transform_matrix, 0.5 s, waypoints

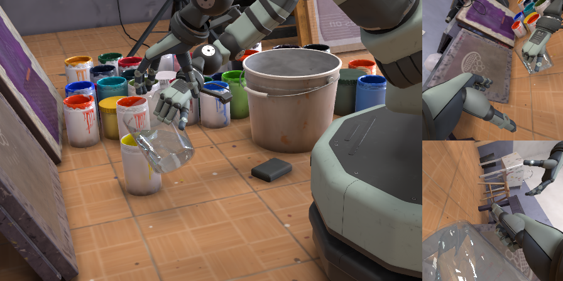R 590 61 216, 37 44 -82, -22 90 38, 0, tips 56 80 66, 19 38 55, 5 38 51, -10 36 45. L 479 195 365, 0 0 -100, -100 0 0, 81, tips 13 10 103, 18 -89 104, 3 -89 105, -11 -90 102. Camera -35 1045 710, 42 -81 -41, -90 -44 -4
right matrix: -0.903 -0.220 0.368 0.590 -0.040 0.898 0.439 0.061 -0.427 0.382 -0.820 0.216; gripper: 0.000; thumb: 0.056 0.080 0.066; index: 0.019 0.038 0.055; middle: 0.005 0.038 0.051; ring: -0.010 0.036 0.045
left matrix: 0.000 -1.000 -0.002 0.479 -1.000 0.000 -0.001 0.195 0.001 0.002 -1.000 0.365; gripper: 0.081; thumb: 0.013 0.010 0.103; index: 0.018 -0.089 0.104; middle: 0.003 -0.089 0.105; ring: -0.011 -0.090 0.102

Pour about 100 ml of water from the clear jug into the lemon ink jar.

right matrix: -0.902 -0.222 0.371 0.590 -0.043 0.900 0.435 0.061 -0.430 0.376 -0.821 0.217; thumb: 0.054 0.081 0.067; index: 0.019 0.040 0.054; middle: 0.004 0.040 0.049; ring: -0.010 0.038 0.045
left matrix: 0.000 -1.000 -0.002 0.480 -1.000 0.000 -0.001 0.195 0.001 0.002 -1.000 0.366
